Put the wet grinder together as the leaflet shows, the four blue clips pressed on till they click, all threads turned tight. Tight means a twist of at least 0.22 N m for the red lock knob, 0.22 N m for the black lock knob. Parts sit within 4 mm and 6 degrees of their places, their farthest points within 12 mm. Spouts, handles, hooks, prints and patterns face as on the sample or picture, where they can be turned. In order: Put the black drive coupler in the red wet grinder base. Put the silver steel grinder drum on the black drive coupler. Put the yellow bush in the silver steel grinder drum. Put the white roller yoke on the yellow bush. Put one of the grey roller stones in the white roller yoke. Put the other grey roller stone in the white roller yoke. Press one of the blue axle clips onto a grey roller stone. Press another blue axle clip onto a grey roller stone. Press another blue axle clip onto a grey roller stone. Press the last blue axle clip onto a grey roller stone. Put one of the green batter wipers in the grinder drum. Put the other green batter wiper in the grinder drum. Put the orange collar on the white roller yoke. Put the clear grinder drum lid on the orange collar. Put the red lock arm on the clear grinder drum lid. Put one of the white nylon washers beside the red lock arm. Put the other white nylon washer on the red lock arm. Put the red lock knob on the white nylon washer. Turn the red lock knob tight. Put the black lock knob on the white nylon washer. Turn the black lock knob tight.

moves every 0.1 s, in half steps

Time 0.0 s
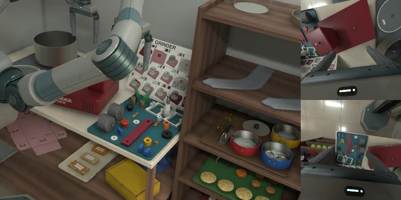C532 R492660564500600500416500555128e482614482 L433682669500600500416500555128e349627674

R497498500 L497498500
B500497497
B501488489
B502475479
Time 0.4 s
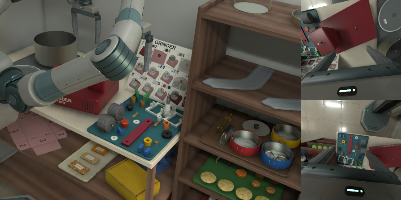C532 R494659561500600500417501556128e482614480 L437681667500600500417501556128e352627673

B503462469
B504451460
B504444453
B504439448
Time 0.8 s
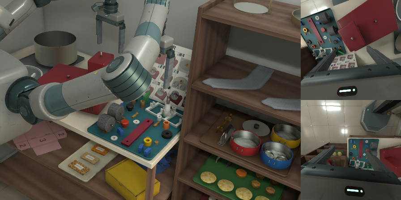C532 R514660531500600500425500566128e491614456 L471682643500600500425500566128e383627662

B503438447
B503438448
B503442451
B503448455
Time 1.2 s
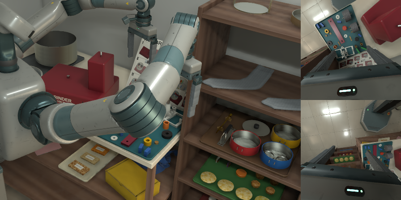C532 R532660492500600500435500576128e498614421 L506681610500600500435500576128e422627641

B503458463
B502469473
B502481483
hold
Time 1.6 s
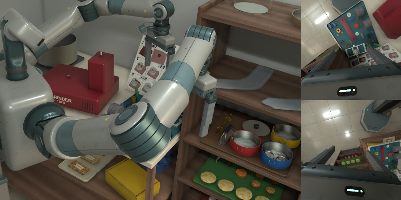C532 R538660473500600500441499581128e500614401 L520681592499600500441499581128e442627628

hold
hold
hold
hold
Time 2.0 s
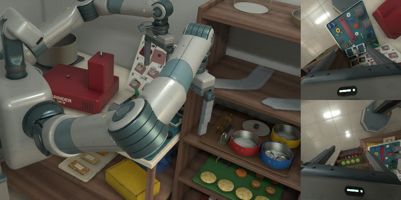C532 R537660475500600500441500581128e500614401 L520682594500600500441500581128e442627627

hold
hold
hold
hold
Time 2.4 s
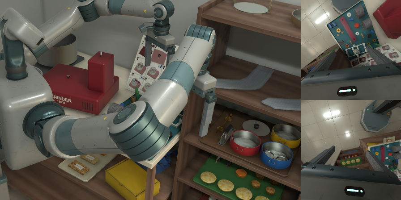C532 R538660474500600500441500581128e500614401 L520682593500600500441500581128e443627627

hold
hold
hold
E504500
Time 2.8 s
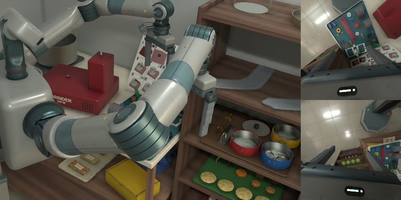C532 R538660474500600500441500581128e500614401 L520682593500600500441500581128e443627627

E524501
E555502
E588504
E609504
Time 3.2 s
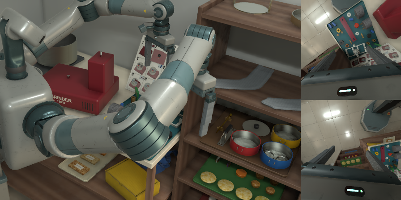C532 R538660474500600500441500581128e500614401 L520682593500600500441500581128e443627627

E611505
E591504
E558502
hold
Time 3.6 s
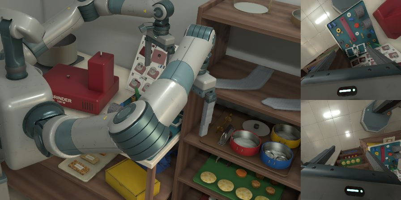C532 R538660474500600500441500581128e500614401 L520682593500600500441500581128e443627627

hold
hold
hold
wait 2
L505530492500514500460
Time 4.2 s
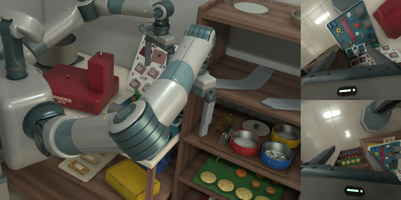C532 R538660474500600500441500581128e500614401 L520682593500600500441500581128e443627627

L515562482500528500460
L523592475500540500460
L526598471500542500461
L526600471500544500500
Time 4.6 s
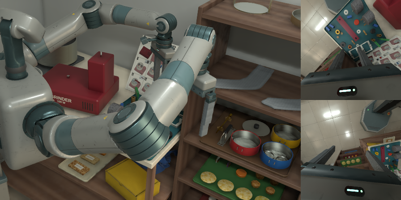C532 R538660474500600500441500581128e500614401 L524696589499600500459500591053e447634627

L523598470499544498500
L523598470499544498500
L523598470499542498500e534560483
L524600472499542498500e537560478
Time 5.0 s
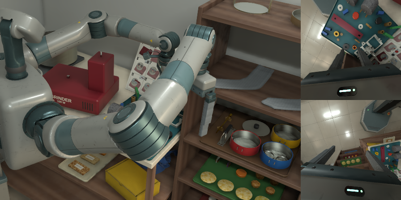C532 R538660474500600500441500581128e500614401 L529713584500600500483500599053e453645625

L526600471499542498500
L526598471499544498500
L524596472499544498500
L523590475502540499500
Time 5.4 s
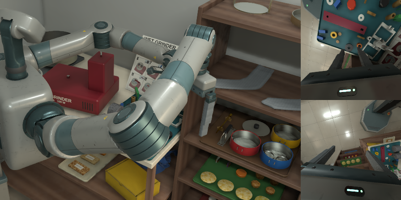C532 R538660474500600500441500581128e500614401 L533729579500600500508500600053e458655622

L520578478502534499500
L515558482501526497500
L509540488499518498500
L504522492
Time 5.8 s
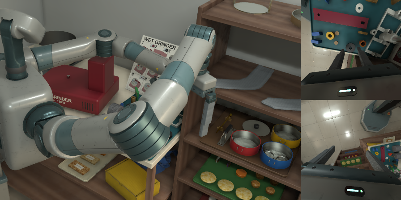C532 R538660474500600500441500581128e500614401 L536739577500600500523500597053e461662618

hold
L497500499500502500500
hold
L496498501
hold
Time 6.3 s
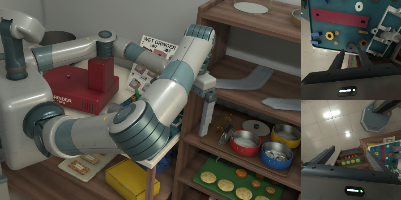C532 R538660474500600500441500581128e500614401 L536740576500600500525500597053e462663618

L498504501
L496512501
L496522501
L496532501
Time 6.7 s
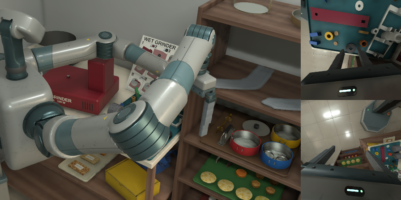C532 R538660474500600500441500581128e500614401 L536743576500600500525500597053e462664618

L498538501
L497542499
L497538499
L497530499
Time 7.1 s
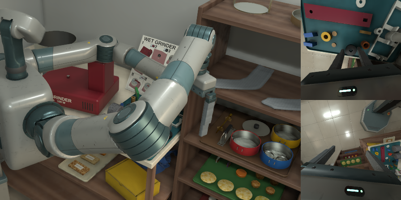C532 R538660474500600500441500581128e500614401 L536750576500600500525500597053e462669617

L498518501
hold
L496502501
hold
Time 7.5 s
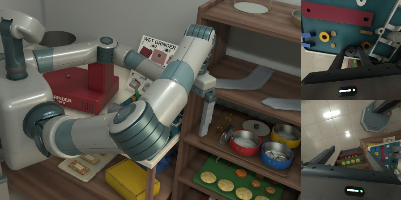C532 R538660474500600500441500581128e500614401 L536751576500600500525500597053e462670617

L496498501500500500479
hold
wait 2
L498492501
L498480501
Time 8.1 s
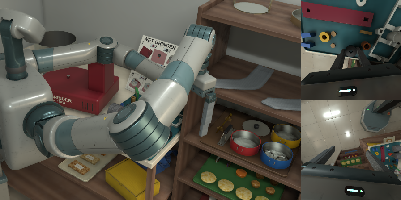C532 R538660474500600500441500581128e500614401 L536751576500600500525500597047e462670617

L498452501
L496418499
L496410499
L496436499
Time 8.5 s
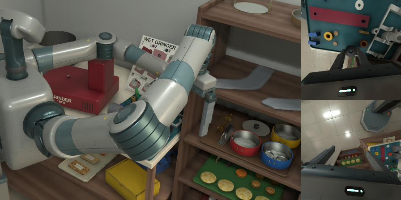C532 R538660474500600500441500581128e500614401 L536741576500600500524500597047e462664618

hold
L498492501
hold
hold
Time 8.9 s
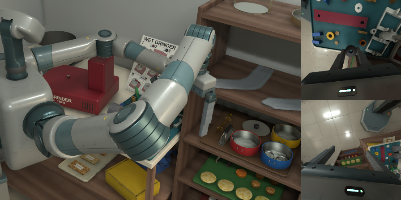C532 R538660474500600500441500581128e500614401 L536738576500600500524500597047e462662618

hold
hold
L496496499
L494496500
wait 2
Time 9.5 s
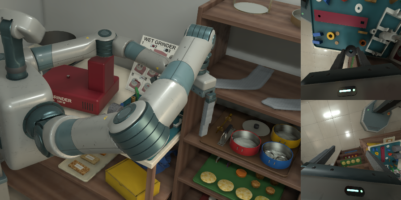C532 R538660474500600500441500581128e500614401 L536737576500600500525500597047e461662618

hold
L463470522499494498500
L430446542499486498500e450454567
L404422563499482498500
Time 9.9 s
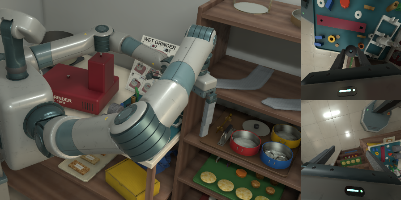C532 R538660474500600500441500581128e500614401 L530733580501600500520500598047e458659623

L392418567498480501500
L390418567499480503500
L392418567499478503500
L392418567501478502500
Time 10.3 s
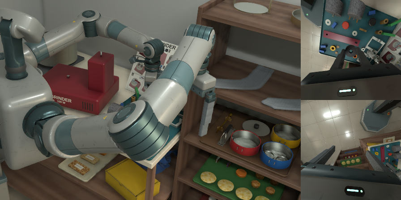C532 R538660474500600500441500581128e500614401 L513719591501600500509500600047e443649638

L392418567501480502500
L390416567501480502500e399450562
L391418569499480503500e395452557
L391418569499480503500e393454552
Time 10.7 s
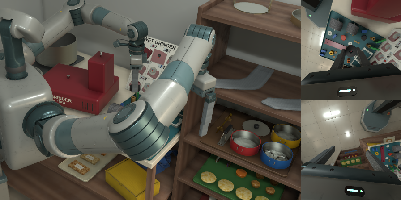C532 R538660474500600500441500581128e500614401 L495706602501600500497500600047e427641649

L391418569499480503500e391458546
L390418567501480502500
L390418567501478502500
L390420567501478502500
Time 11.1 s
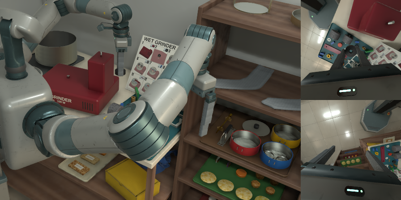C532 R538660474500600500441500581128e500614401 L478693613501600500486500599047e408634657

L389424570499478503500
L386432573499478503500e378486527
L382438575500478500500
L379452576500478500500
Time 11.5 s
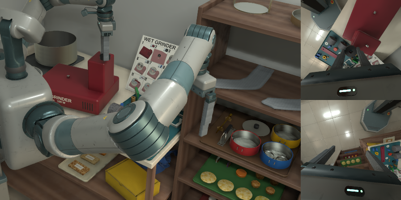C532 R538660474500600500441500581128e500615401 L460682625501600500473500596047e387632662

L377468577500480500500
L377496577501480502500e373534520
L381522575501480502500e374546516
L389554570501478502500e380560514
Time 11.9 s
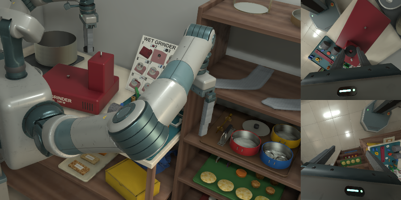C532 R538660474500600500441500581128e500614401 L440682638501600500462500593047e365637665

L399578562501478502500e389572511
L411600554501478502500e398576507
L422610548501480502500e407576502
L433606539500482500500e418572498
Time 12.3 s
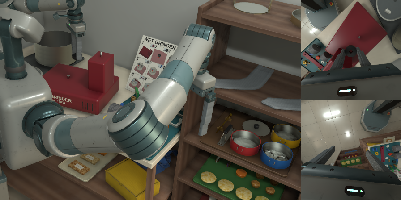C532 R538660474500600500441500581128e500614401 L426698647500600500451500587047e347649667

L444596533500484500500e430558494
L458572524500486500500e449542493
L470552517
L484528508
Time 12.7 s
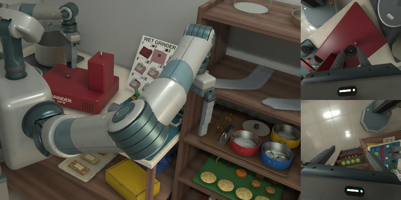C532 R538660474500600500441500581128e500614401 L419710651500600500445500583047e337657666

L492512503500498500500
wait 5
L499498498
hold
hold
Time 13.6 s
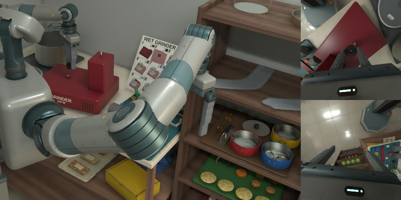C532 R538660474500600500441500581128e500614401 L419711652500600500444500583047e336658665

L482526509
L466552519
L463574522500502500500
L474576516
